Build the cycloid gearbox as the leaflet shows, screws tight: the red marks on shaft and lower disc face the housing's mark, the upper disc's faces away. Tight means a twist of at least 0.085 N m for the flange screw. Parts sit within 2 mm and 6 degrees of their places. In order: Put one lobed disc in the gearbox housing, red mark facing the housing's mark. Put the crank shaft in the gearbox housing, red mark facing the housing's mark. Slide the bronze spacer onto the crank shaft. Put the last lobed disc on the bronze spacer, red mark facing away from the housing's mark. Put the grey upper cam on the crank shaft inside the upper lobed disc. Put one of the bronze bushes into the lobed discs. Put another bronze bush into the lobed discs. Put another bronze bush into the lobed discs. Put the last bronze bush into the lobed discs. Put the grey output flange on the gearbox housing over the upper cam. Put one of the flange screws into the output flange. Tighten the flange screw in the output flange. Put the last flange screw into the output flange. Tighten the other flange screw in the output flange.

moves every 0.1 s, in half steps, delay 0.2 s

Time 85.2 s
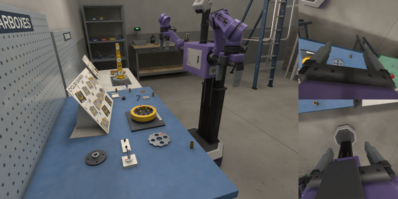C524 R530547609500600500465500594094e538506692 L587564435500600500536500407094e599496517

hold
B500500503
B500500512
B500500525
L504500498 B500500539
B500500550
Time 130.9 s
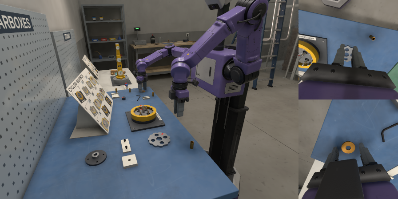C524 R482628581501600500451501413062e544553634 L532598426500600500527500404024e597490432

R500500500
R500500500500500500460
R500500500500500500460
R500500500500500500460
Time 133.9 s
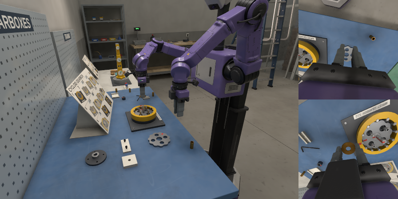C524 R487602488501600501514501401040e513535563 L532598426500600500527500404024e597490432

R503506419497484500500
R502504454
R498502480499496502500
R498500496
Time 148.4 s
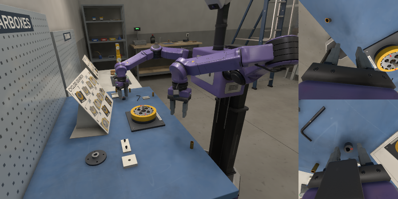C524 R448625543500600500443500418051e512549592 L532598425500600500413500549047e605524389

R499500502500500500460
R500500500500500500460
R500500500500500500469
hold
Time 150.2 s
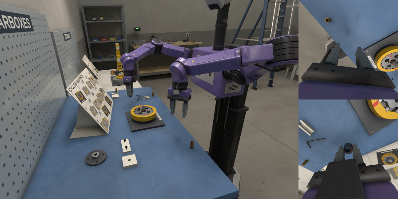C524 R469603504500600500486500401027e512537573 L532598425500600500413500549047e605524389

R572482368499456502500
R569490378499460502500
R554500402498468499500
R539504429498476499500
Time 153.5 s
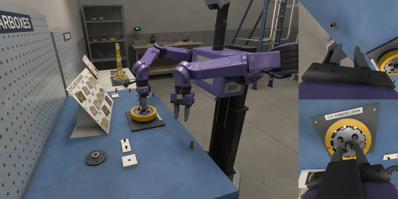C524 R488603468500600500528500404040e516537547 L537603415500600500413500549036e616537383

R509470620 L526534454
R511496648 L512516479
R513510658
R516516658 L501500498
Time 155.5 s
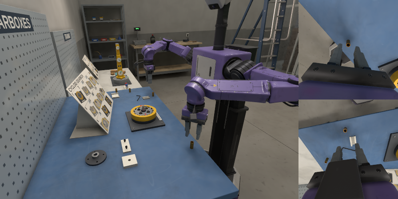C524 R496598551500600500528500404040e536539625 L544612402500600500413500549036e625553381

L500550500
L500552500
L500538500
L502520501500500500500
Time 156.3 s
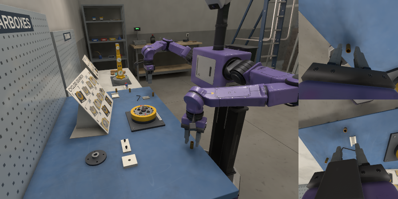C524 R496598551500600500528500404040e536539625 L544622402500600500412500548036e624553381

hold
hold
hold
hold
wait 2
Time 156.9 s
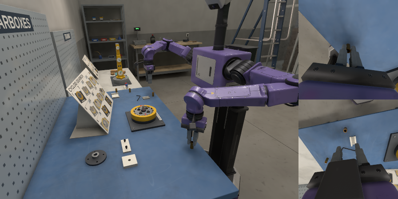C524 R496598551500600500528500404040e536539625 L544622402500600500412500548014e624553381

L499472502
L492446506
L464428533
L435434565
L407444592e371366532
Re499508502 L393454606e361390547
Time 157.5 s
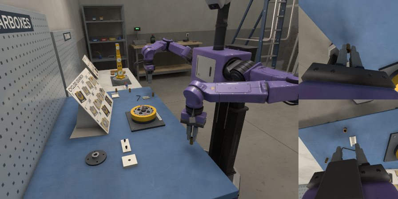C524 R497598551500600500528500404040e536539625 L541613405500600500412500548014e617542382

L387460609e362418559
L389464610e368436569
L389468610e375454577
L387472612e379470584
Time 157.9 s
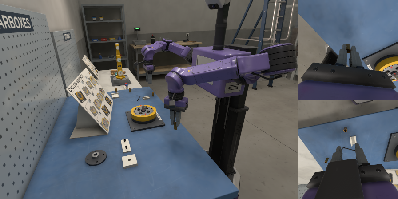C524 R496598551500600500528500404040e536540625 L522605422501600499412502548014e592525392

L386478613e383484589
L387482612e389496595
L393490606e399510595
L402496595
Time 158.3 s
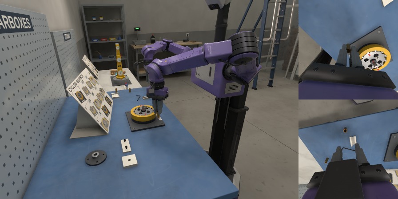C524 R496598551500600500528500404040e536540625 L503600442501600499412502548014e571521408

L421502578
L441506558
L467506533
hold
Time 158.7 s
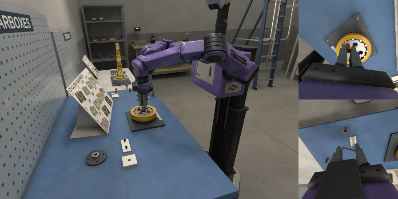C524 R496598551500600500528500404040e536540625 L487599458501600500412501548014e558524422

hold
hold
hold
L500512500
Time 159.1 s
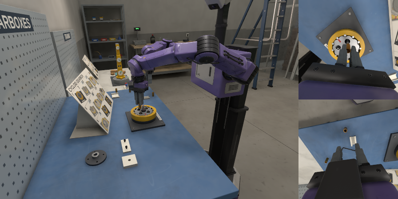C524 R496598551500600500528500404040e536540625 L484600461500600500412500548014e556525424

L500524500
L501528498
L501522498
L501520498
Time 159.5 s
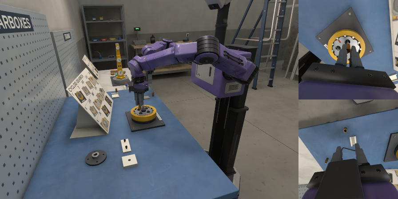C524 R496598551500600500528500404040e536540625 L484602461500600500412500548014e556526424

L500522500
L500530500
L500538500
L500540500
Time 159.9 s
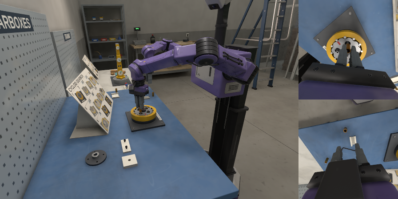C524 R496598551500600500528500404040e536540625 L484606461500600500412500548014e555527424

L500534500
L500520500
hold
hold
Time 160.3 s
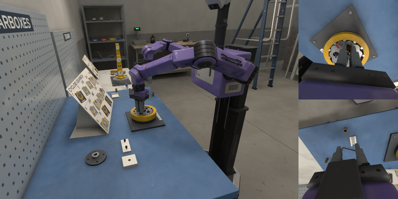C524 R496598551500600500528500404040e536540625 L484613461500600500412500548014e554530424

hold
L500502500500502500512
hold
hold
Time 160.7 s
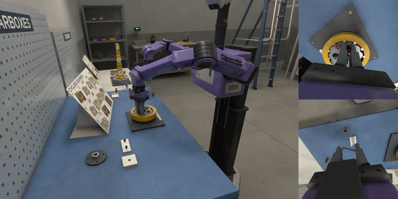C524 R496598551500600500528500404040e536540625 L484613461500600500412500548026e554530424

hold
R503506503500488500496 L500480500
R512520507500466500500 L500444500e512480495
R518536513500442500500 L500410500e519466496
R524546515500426500500 L500390500e523460498
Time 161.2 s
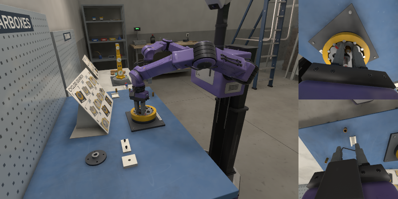C524 R497599551500600500531500405036e536540626 L484612461500600500413500549026e554529424

R524548515500422500500 L517402486
R522546514500424500500 L545428462500500500500
R518538510500436500500 L577464437
R515530507500450500500 L599492416
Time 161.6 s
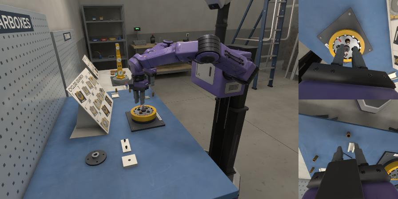C524 R500607554500600500569500427036e538543628 L485594460500600500413500549026e560521421

R510518503500468500500 L610512407
L615522404e604504405
R500502500500494500500 L614524405e610518407
L616524406e615530414
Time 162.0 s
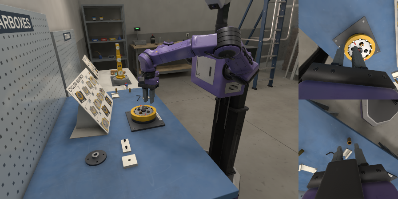C524 R503612555500600500587500450036e540545630 L502593445499600500413499549026e577517405

R500500500 L610522410e617536423
L605520416e615544435
L588516430e598548449
L569512446
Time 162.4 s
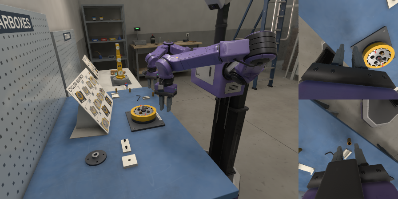C524 R503612555500600500587500452036e540545630 L521596429499600500413499549026e598524391

L544506464
hold
hold
hold
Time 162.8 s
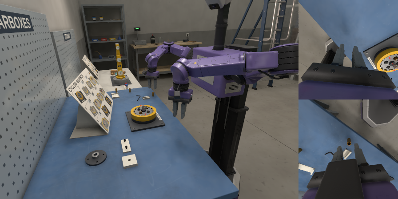C524 R503612555500600500587500451036e540545630 L533598420499600501413499549026e609530385

hold
R503516497
R505534497
R505544497
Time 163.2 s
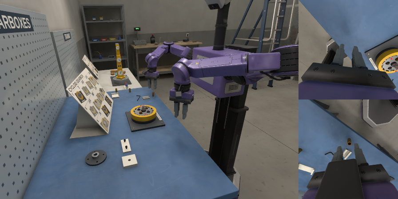C524 R503612555500600500587500451036e539545630 L533598420500600500413500549026e609530386

R501540498
R500532500
R500526500
R500516500
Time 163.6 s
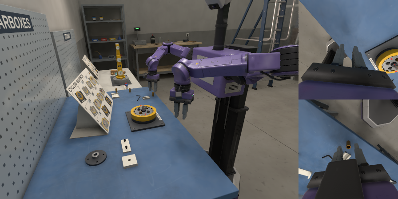C524 R503619555500600500587500451036e538546629 L533598420500600500413500549026e609530386

hold
hold
hold
R500500500500500500464
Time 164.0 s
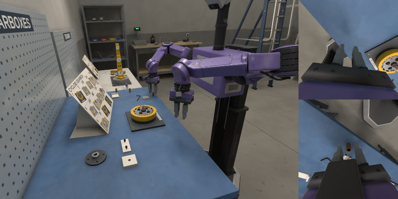C524 R503622555500600500587500451036e538547629 L533598420500600500413500549026e609530386

hold
hold
hold
hold
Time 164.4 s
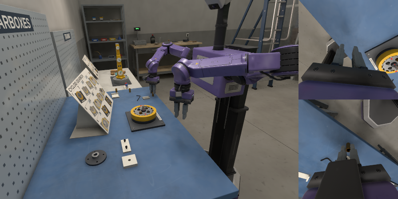C524 R503622555500600500587500451013e538547629 L533598420500600500413500549026e609530386

hold
R501472498
R499446492
R495430456
R488434414
R481444377 L501502498
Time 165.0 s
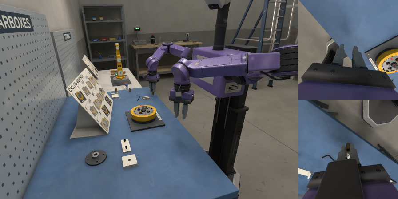C524 R503615553500600500587500451013e537544628 L533598420500600500413500549026e609530386

R478454359
R479460351
R480464353
R480468353
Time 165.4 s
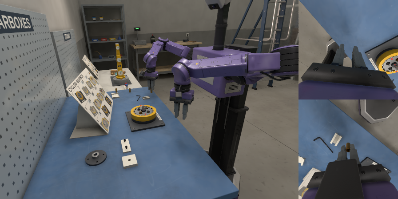C524 R499606530500600501587500451013e523534608 L533598419500600500413500549026e609530386

R479472351
R479478349
R479482349
R479490357
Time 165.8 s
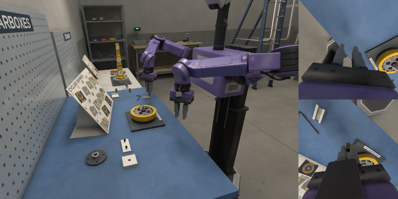C524 R496600504501600501587500451013e515530584 L533598420500600500413500549026e609530386

R481496371
R484502398
R488506424
R492506457
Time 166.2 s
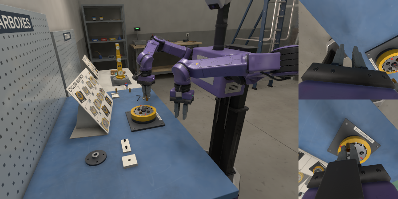C524 R493599480501600501587500451013e514532560 L533598419500600500413500549026e609530386

hold
hold
hold
hold
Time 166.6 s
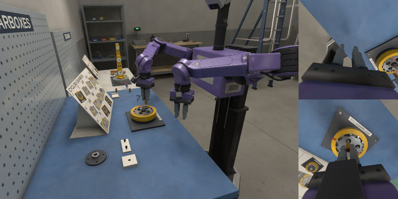C524 R492600475500600500587500451013e515533555 L533598419500600500413500549026e609530386

R499512502
R499524502
R499528502
R500522500
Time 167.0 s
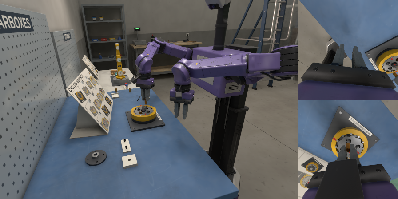C524 R492602475500600500587500451013e514534555 L533598419500600500413500549026e609530386

R500520500
R502522501499500502500
R502530501
R500538500
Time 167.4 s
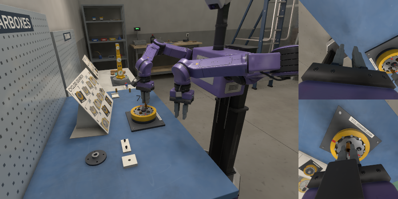C524 R492606475500600500587500451013e514536555 L533598419500600500413500549026e609530386

R500540500
R500534500
R500520500
hold
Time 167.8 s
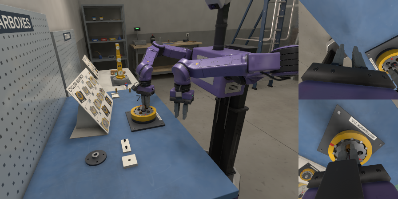C524 R492612475500600500587500451013e513540555 L533598419500600500413500549026e609530386

hold
R500502500500500500512
hold
R500500500
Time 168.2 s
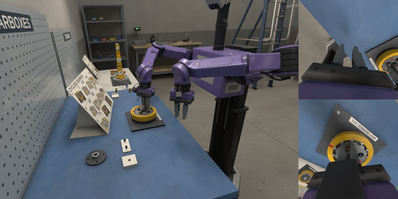C524 R492613475499600500587500451026e513540555 L533598420500600500413500549026e609530386

hold
R502492501
R502460501
R500422500
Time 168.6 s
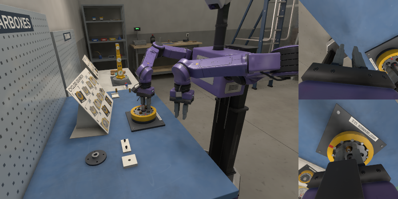C524 R492613475500600500587500451025e513540555 L533598419500600500413500549026e609530386

R500390500
R498388509500498500500
R484418547501490498500
R467460592501480498500
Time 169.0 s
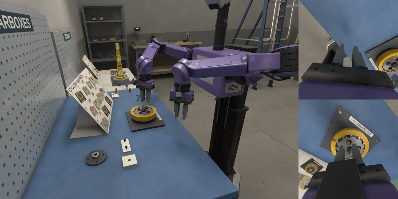C524 R492598475499600499587500452025e515532556 L533598419500600500413500549026e609530386

R453498630501474498500
R448518645500470500510
R447526649500470500500
R452530647502468501500
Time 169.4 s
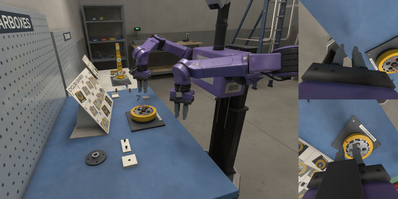C524 R485593494500600499593500464025e514529573 L533598420500600500413500549026e609530385

R452532647503468500500
R450532646503468500500
R449534648501468498500
R449534648501468498500
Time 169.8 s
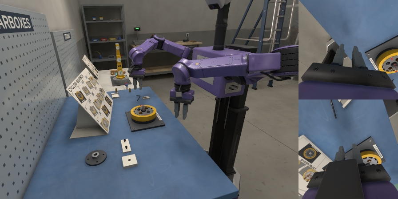C524 R476598520499600499599501483035e517531593 L533598419500600500413500549026e609530385

R449534648500468500500
R449534648502470501500
R449534648502470501500
R450534646503470500500
